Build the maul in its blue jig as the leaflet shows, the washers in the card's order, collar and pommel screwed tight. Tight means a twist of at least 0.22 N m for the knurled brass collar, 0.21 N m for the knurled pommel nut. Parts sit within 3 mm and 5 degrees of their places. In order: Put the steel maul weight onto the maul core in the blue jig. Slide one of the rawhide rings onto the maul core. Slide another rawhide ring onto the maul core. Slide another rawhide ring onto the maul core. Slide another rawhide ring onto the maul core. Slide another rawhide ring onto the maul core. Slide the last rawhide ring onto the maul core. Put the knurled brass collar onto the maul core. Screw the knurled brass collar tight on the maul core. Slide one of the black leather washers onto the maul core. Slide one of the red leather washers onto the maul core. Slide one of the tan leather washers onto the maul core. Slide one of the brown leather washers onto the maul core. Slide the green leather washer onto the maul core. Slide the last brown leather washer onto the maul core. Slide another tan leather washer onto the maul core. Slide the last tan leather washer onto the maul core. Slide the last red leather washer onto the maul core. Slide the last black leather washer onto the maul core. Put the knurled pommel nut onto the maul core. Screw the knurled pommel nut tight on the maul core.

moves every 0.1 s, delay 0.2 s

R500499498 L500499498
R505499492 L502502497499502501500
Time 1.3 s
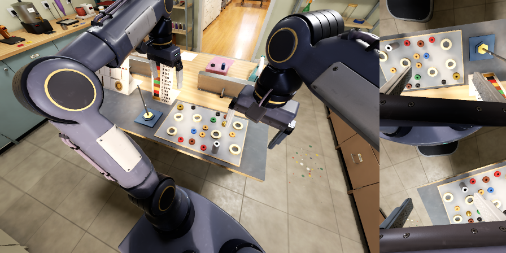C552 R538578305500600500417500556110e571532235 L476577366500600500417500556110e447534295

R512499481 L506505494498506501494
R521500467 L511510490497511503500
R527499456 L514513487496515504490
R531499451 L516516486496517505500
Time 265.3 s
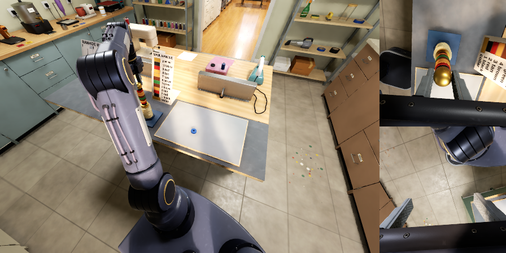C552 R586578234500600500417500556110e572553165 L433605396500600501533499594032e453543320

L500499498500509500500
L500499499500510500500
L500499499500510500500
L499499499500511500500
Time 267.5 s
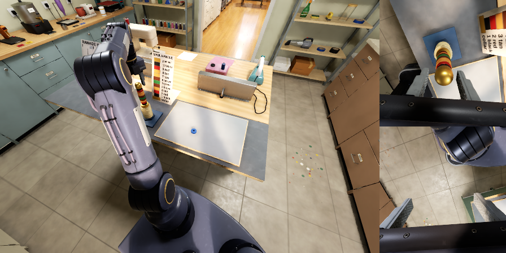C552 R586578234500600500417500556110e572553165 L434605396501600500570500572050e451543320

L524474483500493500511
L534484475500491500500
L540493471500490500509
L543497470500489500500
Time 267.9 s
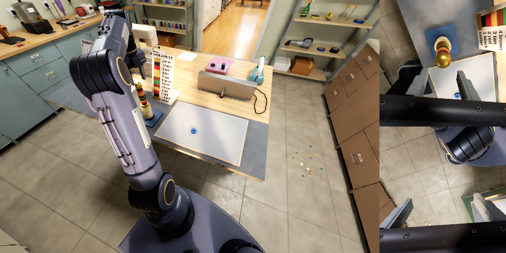C552 R586578234500600500417500556110e572553165 L438594392501600500566500575058e452541316

L541497471500489500503
L536498474500490500500
L528498480500492500500
L516499489
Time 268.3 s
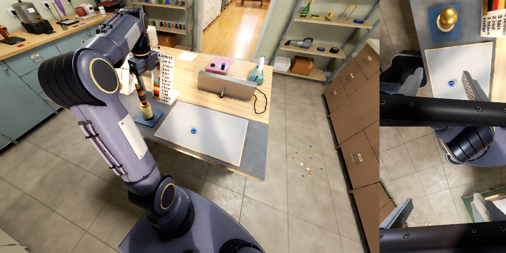C552 R586578234500600500417500556110e572553165 L455592381500600500554499584070e451536303

hold
L500500499
hold
hold
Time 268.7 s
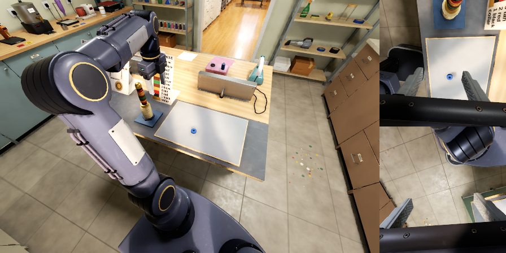C552 R586578234500600500417500556110e572553165 L463592376500600501548499588070e449535299

hold
hold
hold
hold
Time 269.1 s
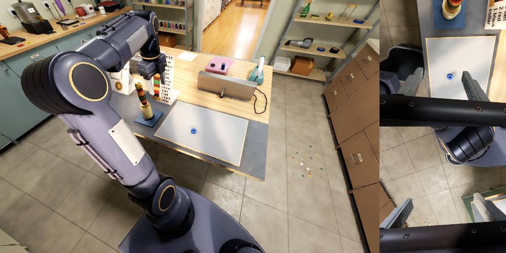C552 R586578234500600500417500556110e572553165 L463592376500600500548499588070e449535299

hold
hold
hold
hold
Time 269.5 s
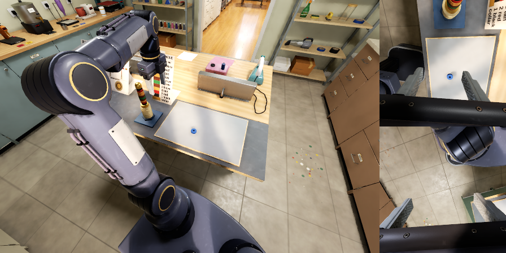C552 R586578234500600500417500556110e572553165 L463592376500600500548500588070e449535299

done
